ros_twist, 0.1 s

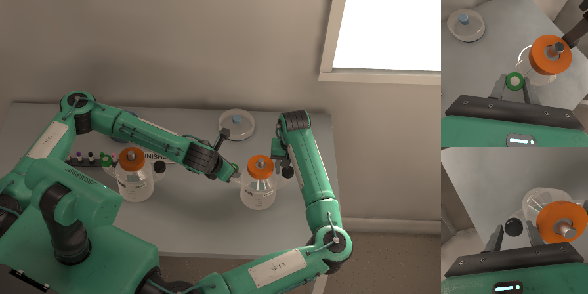R 693 -258 144, 0 -1 -100, -38 92 -1, 48. L 623 -107 133, 57 -22 -79, -36 -93 0, 36. Base. Camera -417 -600 1641, 56 29 -77, 47 -88 1

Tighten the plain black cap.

right_twist: {linear: {x: 0.000, y: 0.000, z: 0.000}, angular: {x: 0.00, y: 0.00, z: 0.00}}
right_gripper: {position: 0.048}
left_twist: {linear: {x: 0.000, y: 0.000, z: 0.000}, angular: {x: 0.00, y: 0.00, z: 0.00}}
left_gripper: {position: 0.033}
cmd_vel: {linear: {x: 0.000, y: 0.000}, angular: {z: 0.00}}
